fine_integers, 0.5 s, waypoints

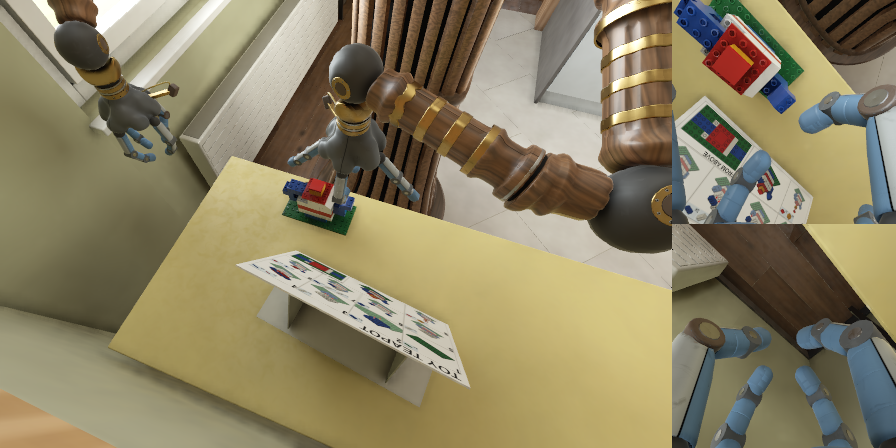R 415 -560 829, 0 0 -100, 100 0 0, 44, tips 0 -32 178, 32 0 179, 0 32 179, -32 0 179. L 383 -24 889, -1 0 -100, -100 -1 1, 46, tips 0 33 163, 141 0 162, 0 -33 163, -146 0 158. Base. Camera 785 94 1493, -43 -16 -89, -35 94 0
41467,-55974,82866,22164,22259,37,4359,0,-3155,17845,3164,-46,17887,-15,3165,17862,-3165,19,17894,38317,-2433,88856,22313,-22069,-83,4607,0,3296,16320,14121,-2,16179,28,-3271,16288,-14570,-1,15791,0,0,0

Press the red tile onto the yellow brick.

41466,-55999,82827,22158,22252,13,4369,0,-3152,17849,3243,-45,17817,-14,3199,17852,-3181,46,17836,38209,5760,91812,22352,-22094,-239,4630,0,3309,16323,14760,-3,15663,28,-3304,16306,-14626,-1,15731,-11,-8,0
